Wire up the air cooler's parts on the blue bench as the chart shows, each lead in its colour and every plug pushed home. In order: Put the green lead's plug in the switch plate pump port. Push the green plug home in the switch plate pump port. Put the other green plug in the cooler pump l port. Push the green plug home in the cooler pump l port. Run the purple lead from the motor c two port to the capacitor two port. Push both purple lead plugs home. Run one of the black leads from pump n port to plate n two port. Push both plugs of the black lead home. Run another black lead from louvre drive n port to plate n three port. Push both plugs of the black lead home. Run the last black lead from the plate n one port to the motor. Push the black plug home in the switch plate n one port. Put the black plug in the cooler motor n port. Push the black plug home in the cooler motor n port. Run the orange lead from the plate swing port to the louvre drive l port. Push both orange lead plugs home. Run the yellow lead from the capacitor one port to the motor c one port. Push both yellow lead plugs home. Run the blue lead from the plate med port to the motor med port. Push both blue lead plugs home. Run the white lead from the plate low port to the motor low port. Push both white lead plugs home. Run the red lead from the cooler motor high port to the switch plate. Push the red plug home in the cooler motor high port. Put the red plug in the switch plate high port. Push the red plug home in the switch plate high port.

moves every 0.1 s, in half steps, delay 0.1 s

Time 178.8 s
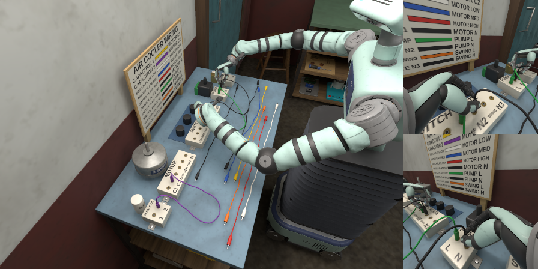C548 R520687510494569428400500508000t513529604i513548606m505536563e619645539 L501687459543569558580500440000t513471604i514452605m505464562e552664367

Rt500501500i501496500 Lt499496500i500505500
Rt500504498i501494497m500500499 L502498498t500498499i500503498
R502504498t501509497i501491496m500500497 L502506498t500494498i501507497m500500498
R502512498t501511496i501490495 L502514498t501491497i502509496m500500497
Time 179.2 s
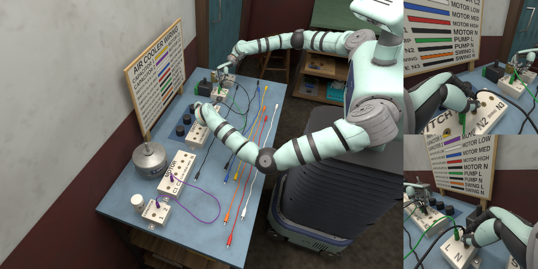C548 R520687510494569428400500508000t513530605i514545606m505536563e619645539 L501687459543569558580500440000t513470605i514454606m505464562e552664367

R502516498m500500497 L502518500t500490497
R500522498t499506498i501495498m500500497 L502522500t500490496m500500497
R500524498 L500522500t499491497m500500497
R500526498i501495498m500500497 L498522500t498491497
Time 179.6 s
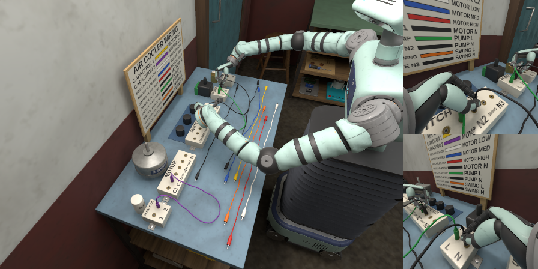C548 R520688509493569428400499508000t515530604i514544605m505536559e618646537 L502689459543569558580501440000t515469604i515455605m505463559e553665368

Li501509496m500500497
hold
hold
Lt499491497i501510496m500500498
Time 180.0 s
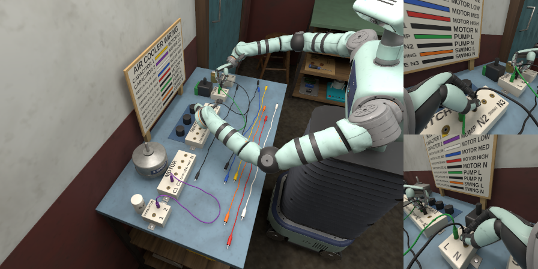C548 R520689510493569428400499509000t516530604i515544604m505536556e617647537 L501690459543569558580501440000t515469604i515455605m505463556e553665369

hold
R503520495
R505522495 Lm500499498
R503522493
R501518494
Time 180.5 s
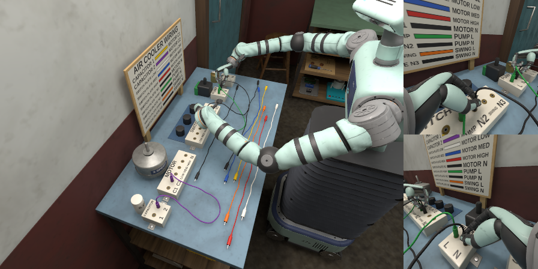C548 R520690510493569428400499509000t516530604i514544604m505536556e618647537 L501690459543569558580501440000t516469604i515455605m505463553e553665369

R499520496
hold
R501520496
R503520495
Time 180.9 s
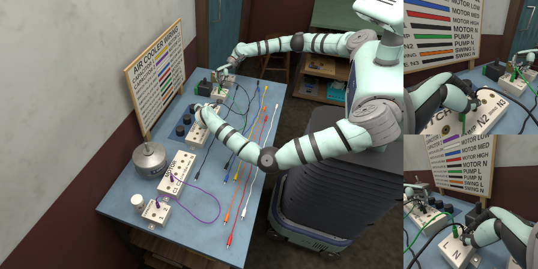C548 R520690510493569428400499509000t516530604i515544604m505536556e617647536 L501690459543569558580501440000t516469604i515455605m505462553e553665369

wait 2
R503516495t498505499i500496499 L502510498
R503510495t499502500i500499500 L502506498t498495498i500505498m500500502
R503504495t500499500i500501500 L500502500t497503500i498496500m500500505
R503496495t500499500 L502496498t497508500i498489500m500502507
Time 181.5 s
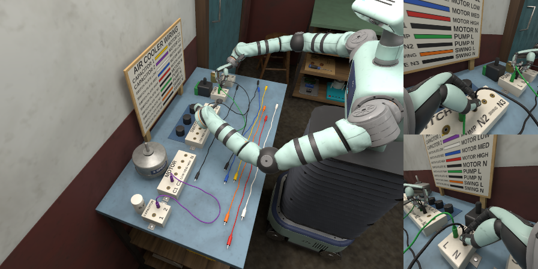C548 R520689510493569428400499509000t516530604i514544605m505536556e618647537 L501690459543569558580500440000t516470604i515455605m505462553e553665368

R504486499t500498500i500502500 L501486494t497508501i498488501m500501507
R507474503t500497500i500503500 L500474490t497508501i498489501m500501504
R512458510502500500500t500494500i499507500m500500501 L499458482498500502500t499504500i499496500
R515448513506502499500t499495500i499509501m500499503 L499448472495500505500t500501500m500500502
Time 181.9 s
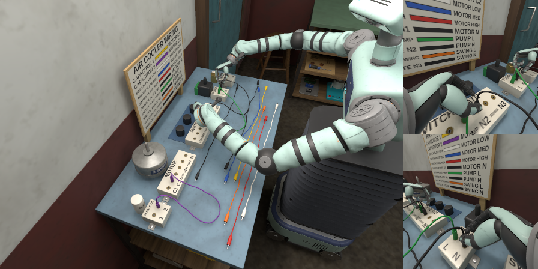C548 R521685511494570429400500508003t516526604i514548604m505536556e620643540 L500685457542570557580500440013t512479605i513442606m505464561e552663365

R517444513516504497500t498496500m500500504 L496446460487500509500i500501500
R516444511523504493500t498498500i499505501m500500504 L494446448480498512500
R518448507529506492500t498499500m500501503 L494448440475498517500
R521454502535506491500m500500502 L495454434471498520500
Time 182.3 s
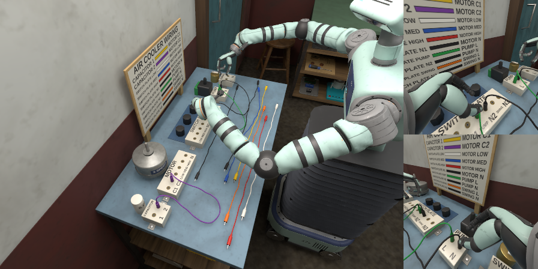C548 R524675514494579439401502512010t514523604i513555606m505536560e623634544 L499675448536579549581500441013t513478605i513443606m505464562e549657359

R525466501537506491500e503428506 L496468427469498520500
R525482503537508491500m500500501 L495484423469498520500
R525496503537508491500 L494496418469498520500
R527504503537508489500i500501500 L493506414469498520500e508484456
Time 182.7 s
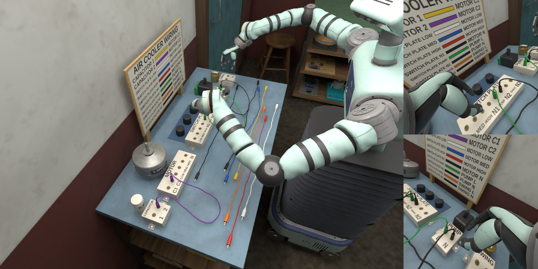C548 R529670516496593463402503518011t513522605i513556606m505536562e625618546 L497670432521593530582500443012t513478605i513443606m505464562e548649347

R527508503537506489500 L493510414467498521500e512488457
R527508505535506491500 L494510416467498521500
R527508505535508491500 L494510416469498520500
R527510503537508491500 L494510416469498520500
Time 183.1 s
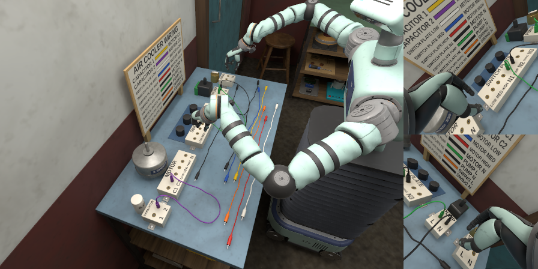C548 R535672518501599490403504525012t513522605i513557606m505536562e625612545 L495672412505600507584500445012t513478605i513443606m505464562e551645336

R525512503537506491500 L494512416469498518500
R525516503535506491500 L495518422471496518500
R523528502531506492500 L495528432473496518500
R519540502527506493500 L496538440476498515500
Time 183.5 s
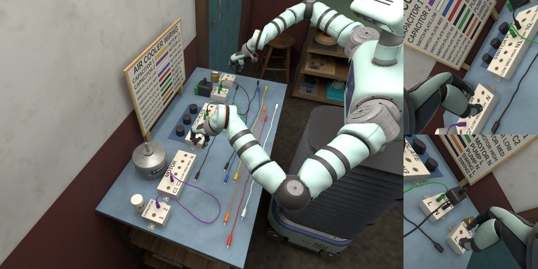C548 R541677520508598519405502531012t513522605i513557606m505536562e621611543 L493677391489598482585500447012t513478605i513443606m505464562e557641324

R517546503523506493500 L496544450480500514500
R515546503519504494500 L498546458482498512500
R511538502516502497500 L500536469487498509500
R508524500510502498500 L500522482491500506500
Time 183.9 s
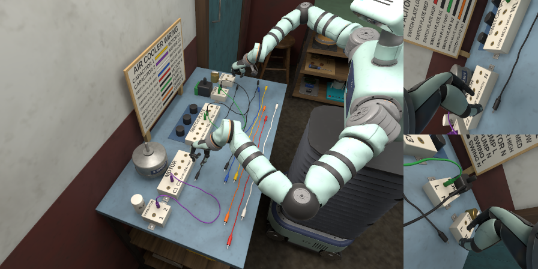C548 R543686521512594532406500534012t513522605i513557606m505536562e617614541 L492686382482594471586500448012t513478605i513443606m505464562e560643320

R506510499 L502510489
R504502499
hold
hold
hold
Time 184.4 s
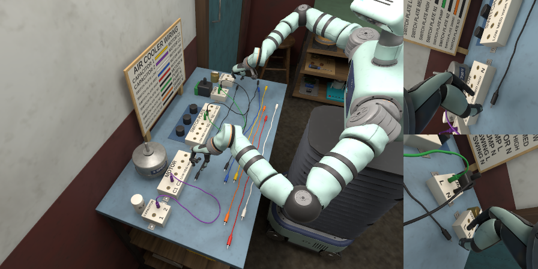C548 R544688521513593535406500535012t513522605i513557606m505536562e615616540 L492688380481593468585500448012t513478605i513443606m505464562e561645319

hold
R502498502 L500498502
hold
R502498502
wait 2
R502498500
Re503528504
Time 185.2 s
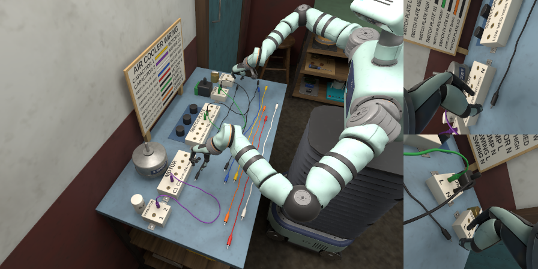C548 R544688522513593535406500535012t513522605i513557606m505536562e615617540 L492689380481593468585500448012t513478605i513443606m505464562e561645320

Re514560509
Re518576509
R502498502e517578503
Re516582497
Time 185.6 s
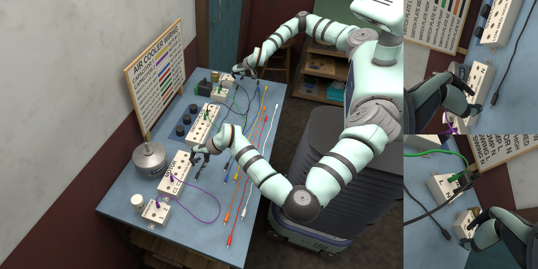C548 R544688522513593534406500535012t513522605i513557606m505536562e619631542 L492689380481593468585500448012t513478605i513443606m505464562e561645320

R502498500e514584489
Re513586483
Re512588475
Re510590466
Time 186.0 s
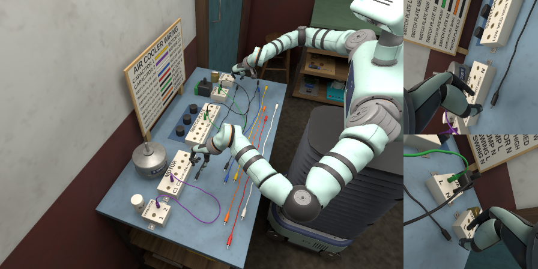C548 R544688522513593534406500535012t513522605i513557606m505536562e622644541 L492688380481593468585500448012t513478605i513443606m505464562e561645320

Re506582460
Re503552471
hold
R502498500
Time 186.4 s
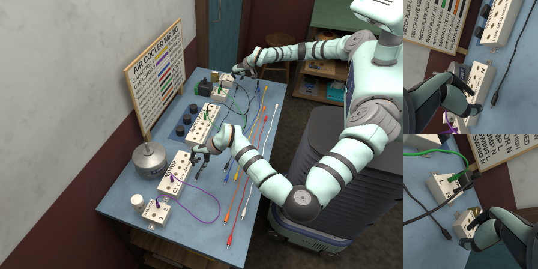C548 R544688522513593534406500535012t513522605i513557606m505536562e625660534 L492689380481593468585500448012t513478605i513443606m505464562e561645320

R502498500502500500500
hold
R502498498502500500500 L502498502498500502500
R502504498508498498500 L504504501493498505500
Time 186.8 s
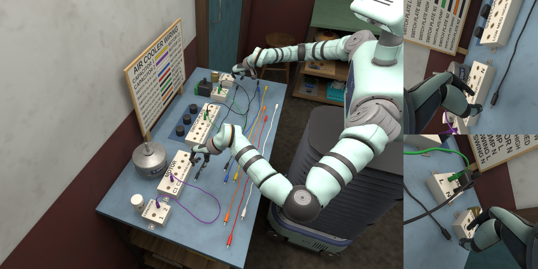C548 R544689522513593535406500535012t513522605i513557606m505536562e624660534 L492689380480593468585500448012t513478605i513443606m505464562e561645320

R502510498515498495500 L504512501485498509500
R501518496523496491500 L505518505478500512500
R501526494529496490500 L505524505474498515500
R501532494531496490500 L505532505473498518500
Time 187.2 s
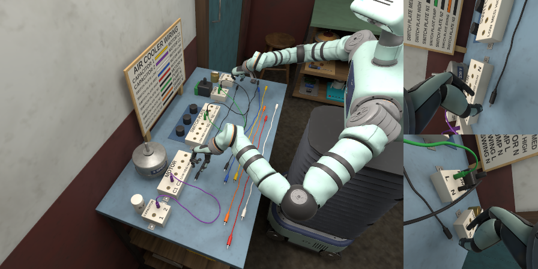C548 R544692521517586548406500533012t513522605i513557606m505536562e622662531 L492692381474586456586500449012t513478605i513443606m505464562e560650324

R501536496531496490500 L507536503473498518500
R503536495527496491500 L507536503476500515500
R504532497519496492500 L505534503483500509500
R502526500 L502526502491500506500
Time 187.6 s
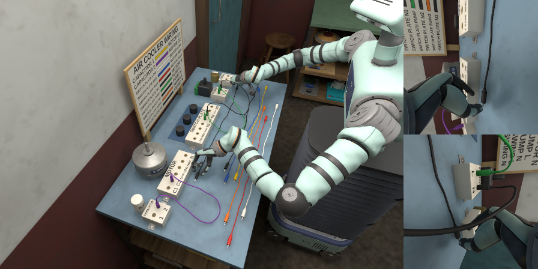C548 R544699521521574564405500531012t513522605i513557606m505536562e619665527 L492699381466574442586500450012t513478605i513443606m505464562e560656328

R502518500502500500500 L502516500
R502510500 L502510502
R502506500 L502506502
hold
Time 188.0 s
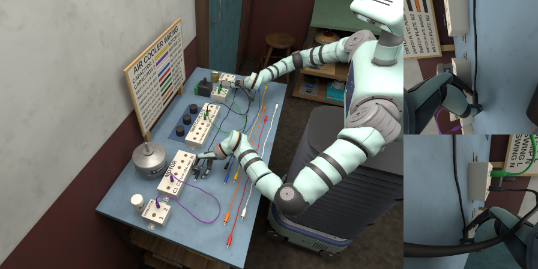C548 R544704521521571567405500530012t513522605i513557606m505536562e619666526 L492704381464571439586500450012t512478605i513443606m505464562e560659330

hold
hold
Rt500505500i500494500 Lt501495500i501506500
hold
Ri501493500 Li501507500
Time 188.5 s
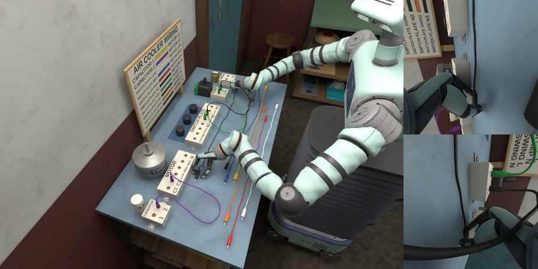C548 R544704521521571567405500530010t512524605i512556606m505536562e619666525 L492704381464571439586501450011t512477605i512444606m505464562e560659330

Rt501505500i501491499 L502502498t501495500i501508499
Rt500504500i501491499 Lt501495500i501509499
R504502501t500504500i501490499 Lt501495500i502510499
Rt500505500i501490499 Lt501495500
